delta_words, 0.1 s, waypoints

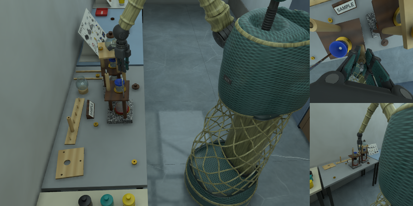R -165 923 1266, 0 100 0, 45 0 89, 16. Base. Camera 1972, 2 69 72, 100 -2 0

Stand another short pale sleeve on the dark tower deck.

R right 0 open 21 B500500500
